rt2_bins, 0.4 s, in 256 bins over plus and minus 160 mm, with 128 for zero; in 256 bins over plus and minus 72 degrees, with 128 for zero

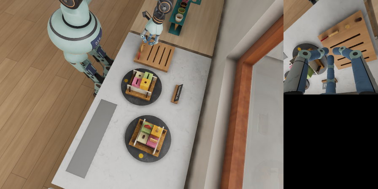R 410 -4 966, -19 -11 -98, 84 49 -22, 12, tips 0 -14 145, 12 7 144, -12 7 144. Base. Camera 556 -676 1734, -8 40 -91, 94 34 7

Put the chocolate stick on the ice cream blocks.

0 106 192 103 136 113 86 216 128 123 130 135 132 132 121 132 132 128 128 128
